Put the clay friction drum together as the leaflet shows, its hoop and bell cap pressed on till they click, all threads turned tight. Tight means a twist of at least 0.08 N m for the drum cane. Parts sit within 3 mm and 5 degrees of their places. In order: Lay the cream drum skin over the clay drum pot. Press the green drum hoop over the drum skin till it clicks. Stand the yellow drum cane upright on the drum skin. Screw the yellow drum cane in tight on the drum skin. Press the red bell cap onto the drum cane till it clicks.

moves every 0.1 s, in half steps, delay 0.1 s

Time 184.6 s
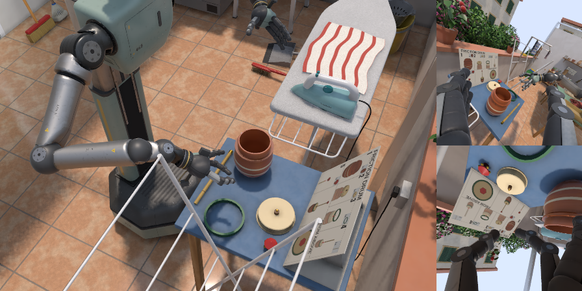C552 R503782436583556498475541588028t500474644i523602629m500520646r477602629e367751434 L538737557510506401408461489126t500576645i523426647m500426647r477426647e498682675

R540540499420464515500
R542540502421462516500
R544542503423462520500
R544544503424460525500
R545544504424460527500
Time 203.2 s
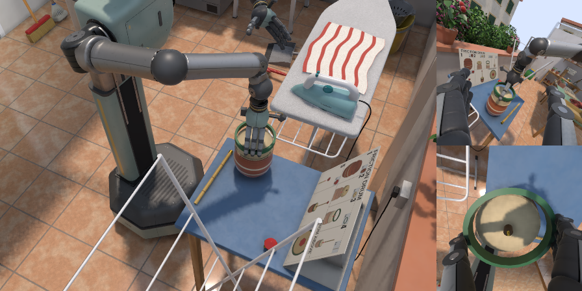C552 R528790486499600498482498402126t500421642i523579644m500582642r477579644e461693468 L538737557509506401408461489126t500576645i523426647m500426647r477426647e497681675

R497502500
R496506502
R494508503
R496508504
R497510503
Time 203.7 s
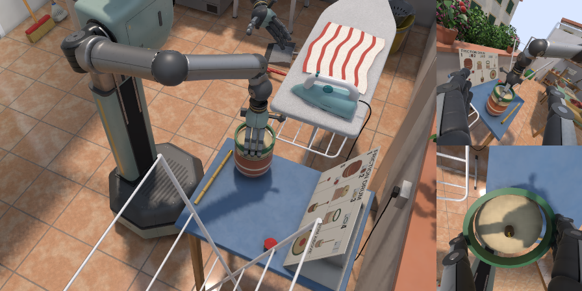C552 R528792486499600498482498402126t500421642i523579644m500582642r477579644e461694468 L538737557509506401408461489126t500576645i523426647m500426647r477426647e497681675

R497510500
R496508499
R496508499
R496510499m500491504
R497508500
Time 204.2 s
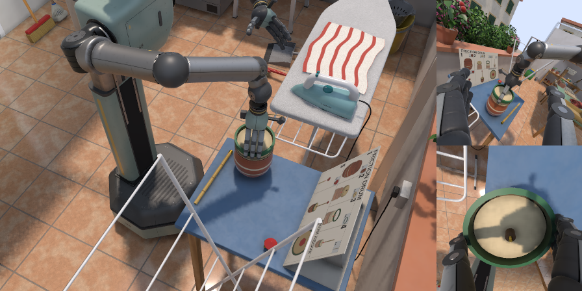C552 R528795486499600498482498402126t500421642i523579644m500582642r477579644e461696468 L538737557509506401408461489126t500576645i523426647m500426647r477426647e497681675

R497508500
R497510500
R497510500
R497508500
R497508500
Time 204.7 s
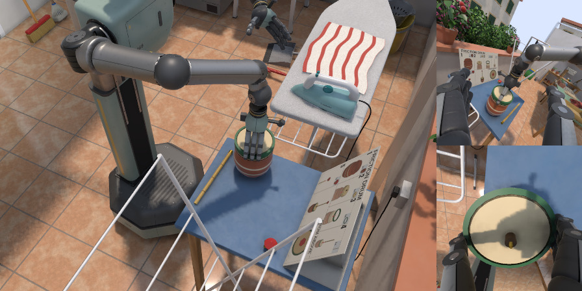C552 R528798486499600498482497402126t500420642i523579644m500582642r477579644e462698468 L538737557509506401408461489126t500576645i523426647m500426647r477426647e497681675

R497508500
R497508500
R496510499
R496510502
R497498500
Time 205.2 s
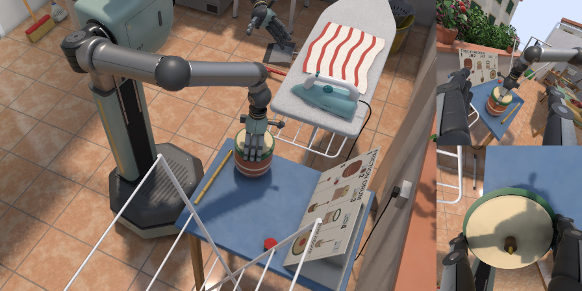C552 R528800486499600497482497402126t500421643i523579643m500582642r477580643e462699468 L538737557509506401408461489126t500576645i523426647m500426647r477426647e497681675

hold
hold
Rt500513505r500492503
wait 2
Rt500509504i500495502m500493503r500495502
Rt500502501i500498501m500498501r500499501
Rt500499500i500501500m500501500r500501500
Ri500501500m500501500
R496498502t500499499i500501499m500501499r500500499
R496496502499502499500r500500499
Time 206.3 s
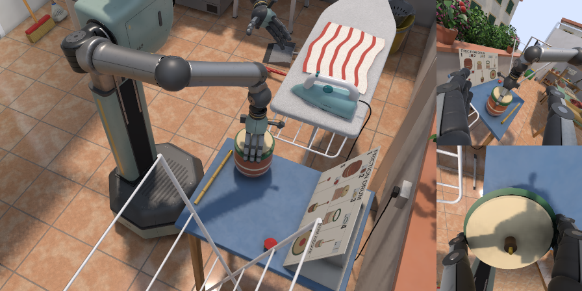C552 R528800486499600498482498402126t500419642i523581643m500584641r477582643e462699468 L538737557509506401408461489126t500576645i523426647m500426647r477426647e497681675

R497488500500500500500t500497497i500503497m500503497r500503497
R497478500500498500500t500493496i500506496m500505496r500506496
R496466499t500493496m500504497
R496460499i500503498m500501499r500503498
R497462497m500499501
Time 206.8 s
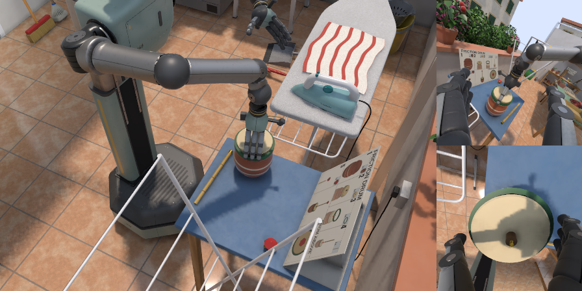C552 R528796486500600497483497402126t500414639i523586639m500588637r477586639e462697468 L539737557509506401408461489126t500576645i523426647m500426647r477426647e497681675

R496470499
R497482500t500499499
R497492500
hold
hold
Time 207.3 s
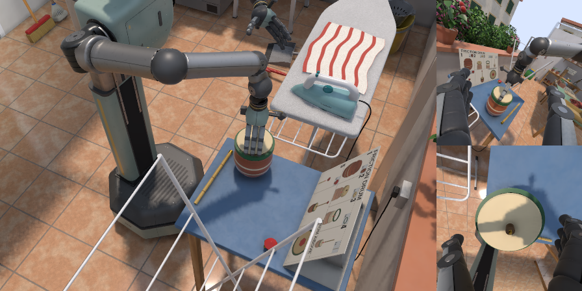C552 R528789486499600497483497402126t500412637i523587639m500587638r477587638e461693468 L538737557509506401408461489126t500576645i523426647m500426647r477426647e497681675

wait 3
R494500500
hold
R496498499
hold
hold
R480490503500510500500t500503502i500497502m500496503r500498502
R462482508500520500500t500507504i500494504m500493505r500494504
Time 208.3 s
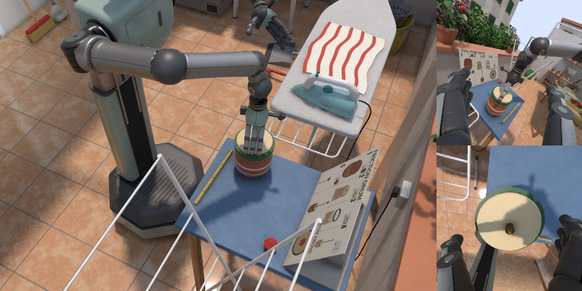C552 R527789486499600497482497402126t500412637i523587639m500587638r477587638e460692467 L538737557509506401408461489126t500576645i523426647m500426647r477426647e497681675

R441484510501530499500t500510506i500490506m500490506r500491506
R423492512501538499500t500511507i500489507m500488506r500489507e462486453
R406502512500544500500t500509505i500489505m500488504r500489505e458482454
R396510514500552500500t500509503i500489503m500489503r500488503
R396518511501558499500t500509502i500489501m500491501r500488501
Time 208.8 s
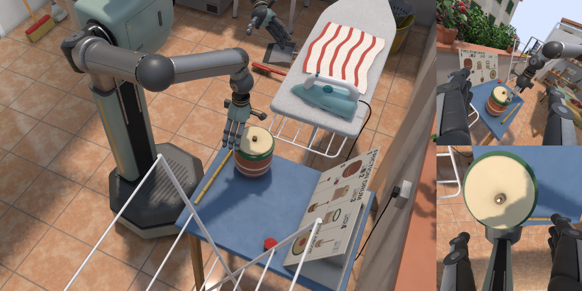C552 R511787489500600498454498411126t500422643i523575646m500574646r477576645e451689456 L538737557509506401408461489126t500576645i523426647m500426647r477426647e497681675

R397528507501564499500i500490500m500491500r500490500
R402542498503572500500i500490500m500490500r500490500
R413552490503580500500t500504500i500490500m500489500r500490500
R436562480501582501500t500507500i500489500m500489500r500489500e469550465
R460572473501584501500t500510500i500489500m500488500r500489500e478552477
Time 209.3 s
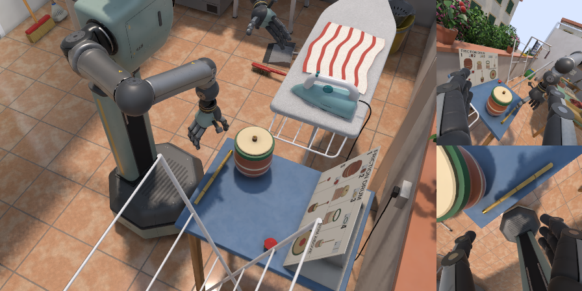C552 R483799489500600499407500464108t500432646i523557647m500557647r477557647e437701439 L538737557509506401408461489126t500576645i523426647m500426647r477426647e497682675

R489578462500582500500t500511499i500489500m500488500r500488500
R511582453500578500500t500510499i500489500m500488500r500488500
R528576453500568500500t500510499i500489500m500488500r500488500
R537564458501556499500t500510500i500488500m500488500r500488500e500560500
R534552467501540499500t500510500i500488500m500488500r500488500
